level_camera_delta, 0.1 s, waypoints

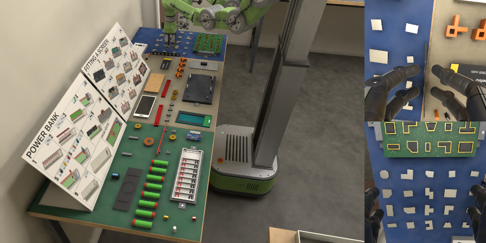R 31 762 1650, 0 100 0, -15 0 -99, 126, tips 18 -74 147, 18 74 147, -18 74 147, -18 -74 147. L -55 833 1490, 0 100 0, -10 0 -100, 16, tips 18 16 147, 18 -16 147, -18 -16 146, -18 16 146. Base. Camera 899, 1 69 72, 100 -1 0

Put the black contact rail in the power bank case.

R500500501500500500500 L486509502500500500499t500500500i500500500m500500500r500501500 B501499500
